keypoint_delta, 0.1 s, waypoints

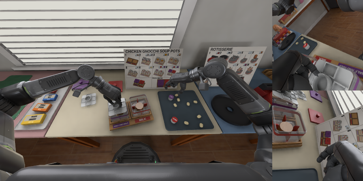R 217 424 333, 0 100 0, -87 0 49, 39, tips 16 9 124, 15 83 126, 7 44 74, -10 40 66, -21 39 60. L -114 459 257, 13 99 -8, -92 15 36, 22, tips 15 -21 124, 15 -71 125, 6 -45 63, -10 -42 56, -22 -42 51. Base. Head -1 50. Camera 586, 0 79 62, 100 0 0

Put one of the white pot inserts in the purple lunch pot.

R500500500496500502504500498t500499500i500500500m500500500r500500499l499500500 L517509490487496511461508521t502479495i503520495m500500500r501501501l500500500 B500499500 E499496
